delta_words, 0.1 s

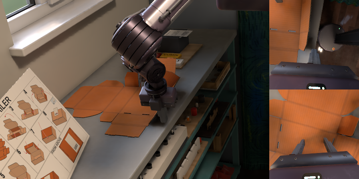R -69 749 1520, -21 98 1, 2 0 100, 66. L -4 737 1278, 9 97 24, 94 0 -35, 0. Base. Camera 774, -6 44 90, 99 14 0

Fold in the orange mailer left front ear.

R left 1 down 12 away 2 tipaway 0 L left 7 down 6 away 19 cw 1 B500500500
